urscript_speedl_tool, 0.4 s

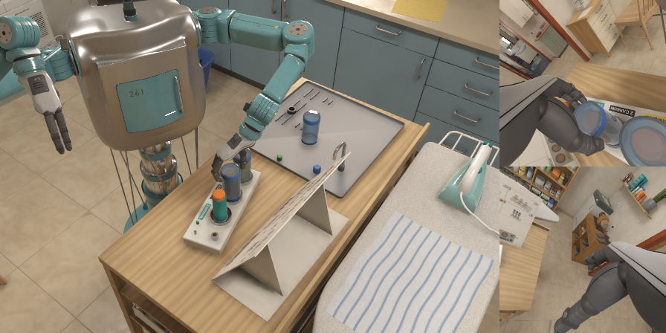R -430 699 793, 0 100 0, 43 0 -90, 96, tips 15 -12 123, 21 106 124, 4 106 125. L -59 994 947, 2 100 1, 85 -2 53, 64, tips 15 -7 124, 24 -87 126, 6 -86 126. Base. Camera 1142, 0 72 70, 100 0 0

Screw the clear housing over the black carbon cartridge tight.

speedl(in_tool([0.000, 0.000, 0.000, 0.00, 0.00, 0.00]), a=5) # right
rq_move(0) # right
set_thumb([0.000, 0.000, 0.000]) # right
set_index([0.000, 0.000, 0.000]) # right
set_middle([0.000, 0.000, 0.000]) # right
speedl(in_tool([0.005, 0.000, 0.001, -0.01, 0.02, -1.29]), a=5) # left
rq_move(84) # left
set_thumb([0.000, 0.000, 0.000]) # left
set_index([0.000, 0.000, 0.000]) # left
set_middle([0.000, 0.000, 0.000]) # left
set_base([0.000, 0.000, 0.000])
